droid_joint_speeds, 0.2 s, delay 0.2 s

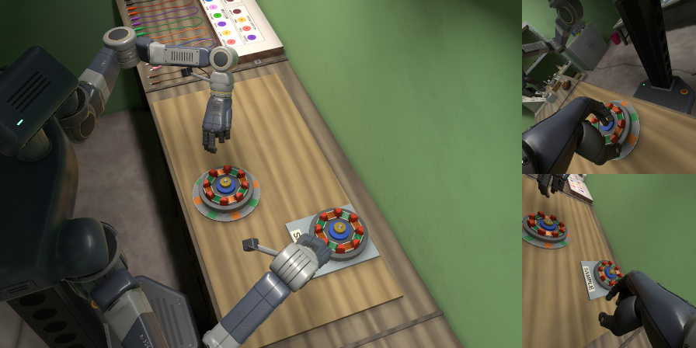R joints 67 79 -65 92 93 -81 -22, 499 -282 998, 0 0 -100, 71 70 0, 13, tips 15 28 124, 15 67 125, 6 44 74, -10 40 66, -21 39 60. L joints 51 88 -85 82 125 -93 -87, 432 193 950, 1 0 -100, 52 86 0, 40, tips 16 -19 125, 23 -75 126, 6 -74 125, -10 -41 62, -22 -40 58. Torso joints 522. Base. Camera 226 -745 2011, 22 58 -79, 94 -34 0

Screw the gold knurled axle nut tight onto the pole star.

[0.00, -0.01, -0.01, -0.01, -0.01, 0.01, 0.00, 0.87, 0.000, 0.000, 0.000, 0.000, 0.000, 0.000, 0.000, 0.000, 0.000, 0.000, 0.000, 0.000, 0.000, 0.000, 0.000, 0.26, 0.07, 0.08, -0.09, 0.06, -0.09, 0.05, 0.59, 0.000, 0.000, 0.000, 0.000, 0.000, 0.000, 0.000, 0.000, 0.000, 0.000, 0.000, 0.005, 0.001, 0.002, 0.005, 0.003, 0.000, 0.000, 0.00]
